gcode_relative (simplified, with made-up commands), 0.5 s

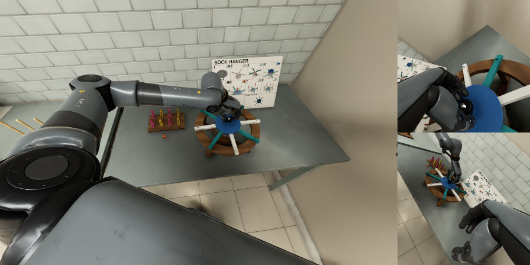R 421 -419 1151, 1 0 -100, 62 79 0, 38, tips 17 20 124, 26 74 124, 6 74 124, -13 40 67. L 573 36 959, -1 0 -100, -64 77 1, 37, tips 17 -20 124, 26 -73 125, 6 -73 125, -13 -40 67. Base. Camera 118 25 1445, 55 20 -81, 35 -94 0

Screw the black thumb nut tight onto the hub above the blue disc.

T1 G91 G1 X0.0 Y0.0 Z0.0 A0.0 B0.0 C0.0 S38.0
T2 G91 G1 X1.4 Y-0.4 Z0.5 A0.1 B0.1 C58.1 S36.2
T2 M100 (thumb) 0.0 -0.9 0.0
